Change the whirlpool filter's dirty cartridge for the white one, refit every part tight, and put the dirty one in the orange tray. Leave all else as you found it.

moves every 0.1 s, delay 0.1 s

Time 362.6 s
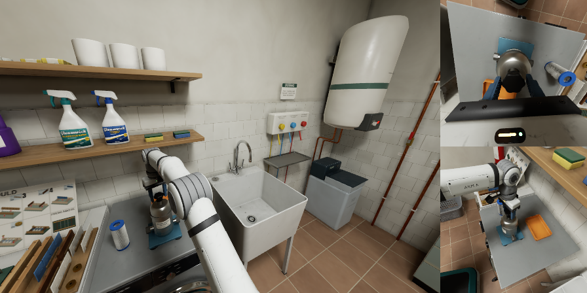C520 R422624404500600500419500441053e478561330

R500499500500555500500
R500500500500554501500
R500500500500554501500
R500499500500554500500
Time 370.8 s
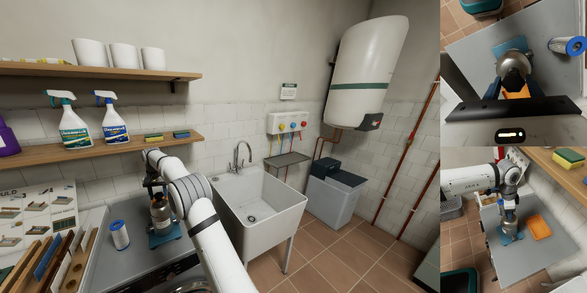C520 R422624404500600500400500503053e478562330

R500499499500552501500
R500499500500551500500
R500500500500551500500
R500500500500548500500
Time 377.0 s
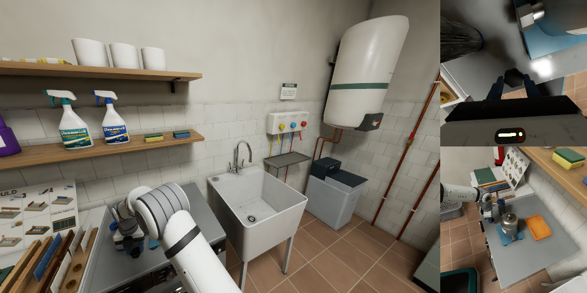C520 R404673368500600500598500519043e464564318

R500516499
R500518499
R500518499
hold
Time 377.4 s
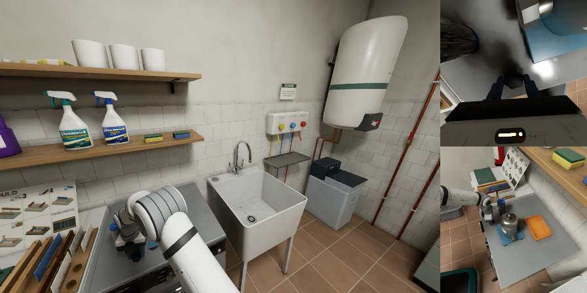C519 R403676368499600501598500519044e463565319

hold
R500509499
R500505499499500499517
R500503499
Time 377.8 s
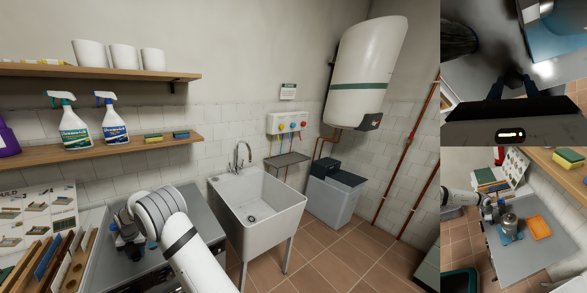C519 R403676368500600501598500519043e463565319

hold
hold
hold
hold
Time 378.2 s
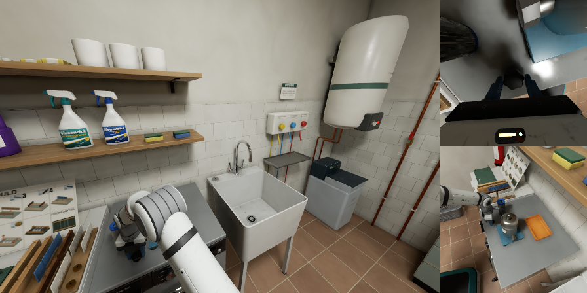C520 R404676368500600500598500519052e463565319

R501497500
R500487500
R500475500500500500492
R502461503504500501500
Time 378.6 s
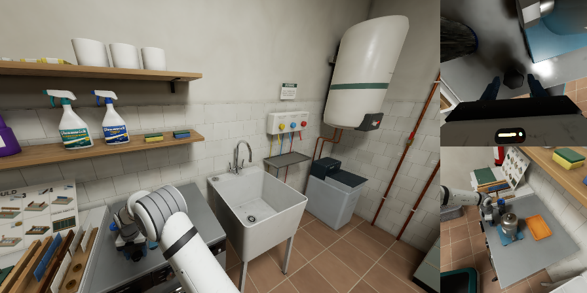C520 R404673367500600500598500519060e465563317

R505454507509499502500
R507454511513499503500
R508458514516499504500
R508461515517499504500
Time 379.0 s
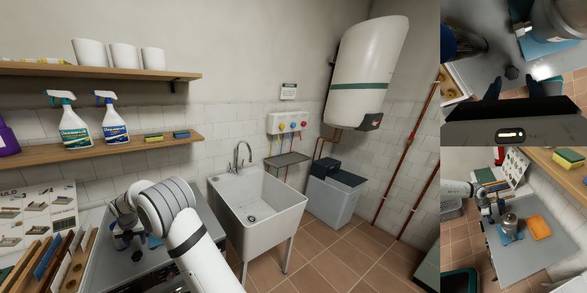C519 R406654371496599515598500520052e473551310

R509462515517498504500
R510463516518498504500
R511464518518499504500
R511465518517499504500
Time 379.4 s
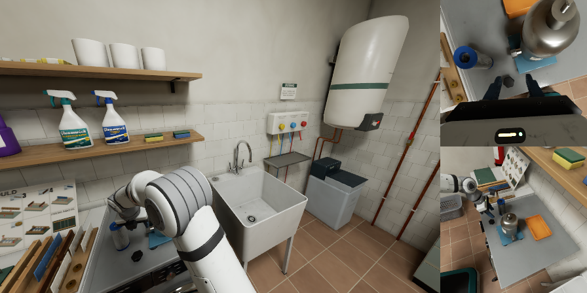C520 R410639377491592537597501522052e480543304

R513467519517499504500
R515470520518499504500
R515472521518499504500
R515477522517499504500
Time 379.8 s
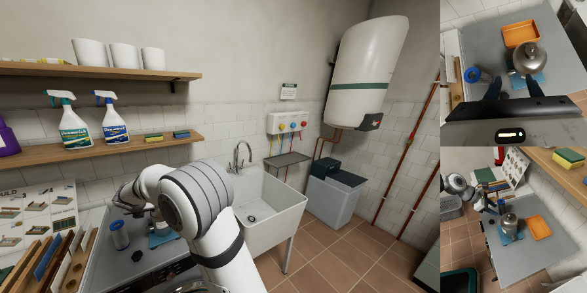C520 R415625386485579560597501524052e489537298

R516482522516499504500
R514488518512499503500
R510492513509499502500
R507496509506499501500
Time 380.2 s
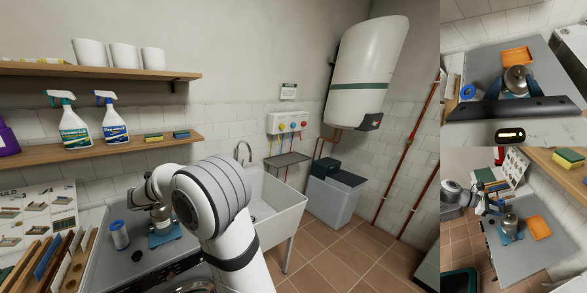C520 R422617394479562575597500526052e494534296

R504499505
R502499502501500501500
hold
hold
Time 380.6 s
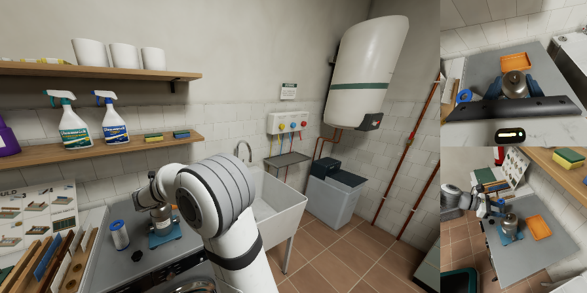C520 R424616397478558578596500527052e496534296

R499510504
R498519509
R497524513
R497522513
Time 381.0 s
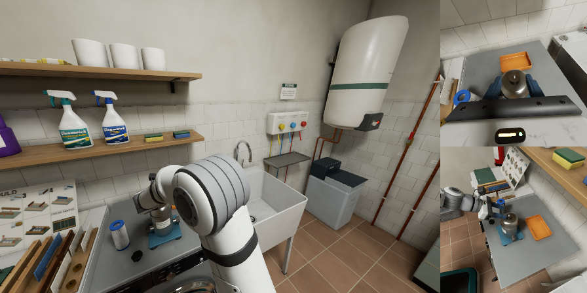C519 R424620399478558578596500527052e493536299

R498517511
R498512508
R498507505
R499503503
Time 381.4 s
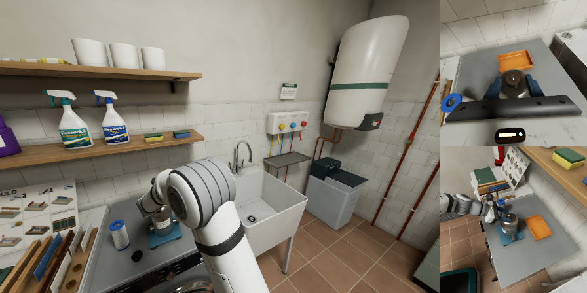C520 R423628404478558579596500527052e489539304

hold
hold
R500500500501500499460
R500500500501500499460
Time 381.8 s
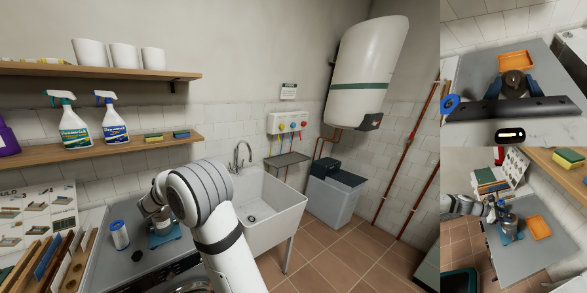C520 R422629405478558579596500527052e489540305

R500500499500500500460
R500500499500501500460
R500500500500500500460
hold
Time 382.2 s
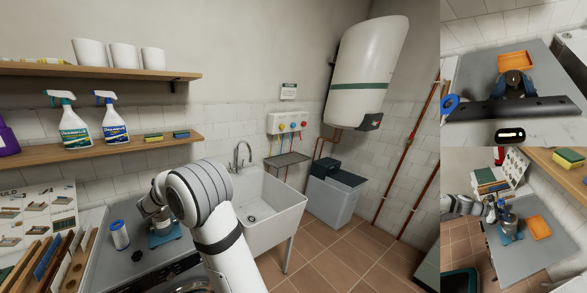C520 R422629405479557579596499526031e488540305

R500498500
R500488500
R500477500
R501469500
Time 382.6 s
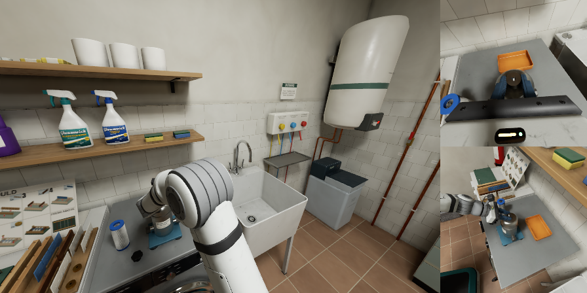C520 R422627404478558579596499527031e489540304

R501467499
R500466500
R500466500
R503467500500502500500
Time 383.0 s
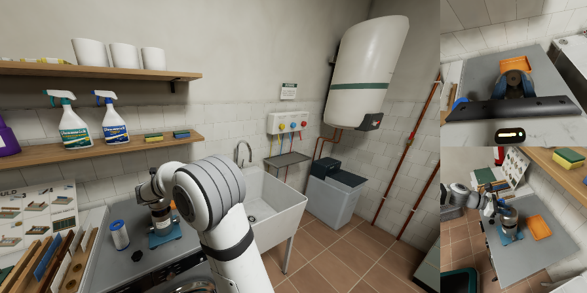C520 R422614405478558579596500527031e493536300

R510469502500504500500
R527483508501509501500
R545501514501514501500
R554511516500517500500
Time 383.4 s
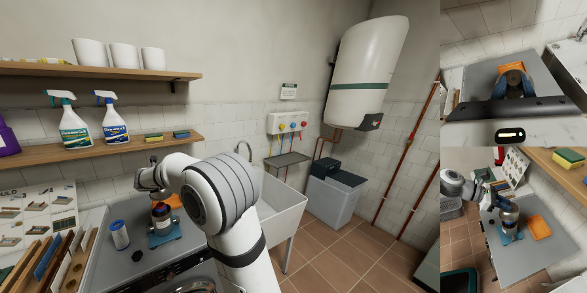C519 R428602406484558580598500520031e498534297

R554515515500518500500
R552519514501518500500
R549524514500517500500
R539534511500513500500
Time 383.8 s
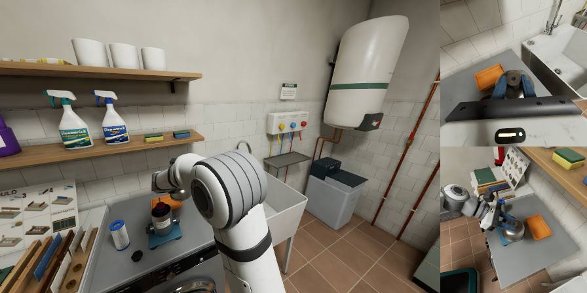C520 R454610413507557582600500491031e501534301

R526544506500509500500
R512552502
R504554501500502499500
R501555500
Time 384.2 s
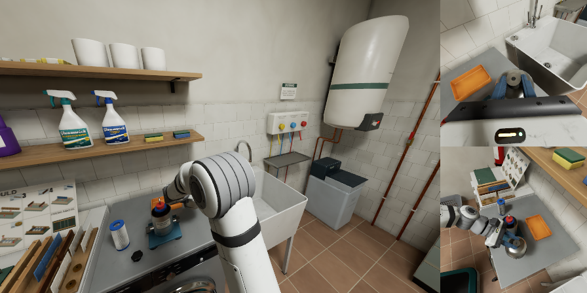C520 R464627416516557580598500480031e497538308

R500554499500500500500
R500551499
R500546499
R500536499
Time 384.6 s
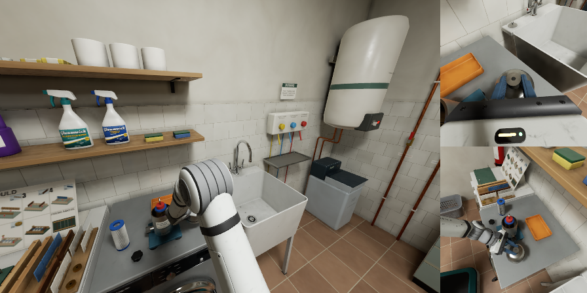C520 R464651416517557580598500479031e489547319

R500525499
R501515499
R501509499
hold
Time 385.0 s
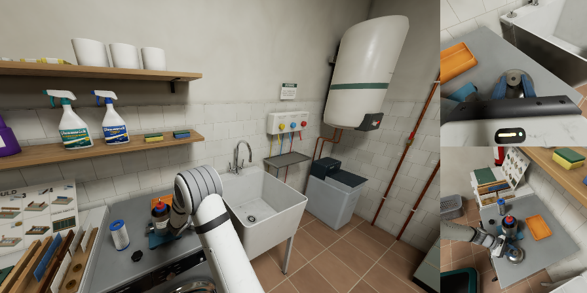C520 R464664416517557580598500479031e485554325

R500501499
hold
hold
R500499500500500500500
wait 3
R500500500500500500515
hold
hold
